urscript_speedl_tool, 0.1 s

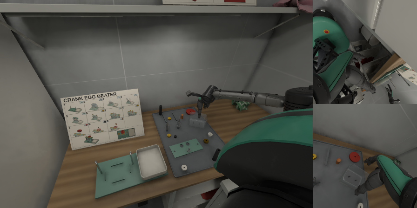R 278 516 628, 1 100 -1, 26 0 97, 94, tips 15 -7 125, 24 102 126, 6 102 126, -10 40 66, -21 39 59. L -344 667 11, 55 -18 82, -6 -98 -18, 96, tips 15 12 123, 21 -106 124, 4 -106 125, -13 -107 122, -28 -104 102. Base. Head -34 36. Camera 1502, 0 59 81, 100 0 0

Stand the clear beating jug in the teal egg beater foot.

speedl(in_tool([0.000, 0.000, 0.000, 0.00, 0.00, 0.00]), a=5) # right
rq_move(6) # right
set_thumb([0.000, 0.000, 0.000]) # right
set_index([0.000, 0.000, 0.000]) # right
set_middle([0.000, 0.000, 0.000]) # right
set_ring([0.000, 0.000, 0.000]) # right
set_little([0.000, 0.000, 0.000]) # right
speedl(in_tool([0.000, 0.000, 0.000, 0.00, 0.00, 0.00]), a=5) # left
rq_move(0) # left
set_thumb([0.000, 0.000, 0.000]) # left
set_index([0.000, 0.000, 0.000]) # left
set_middle([0.000, 0.000, 0.000]) # left
set_ring([0.000, 0.000, 0.000]) # left
set_little([0.000, 0.000, 0.000]) # left
set_base([0.000, 0.000, 0.00])
set_head([0.00, 0.00])
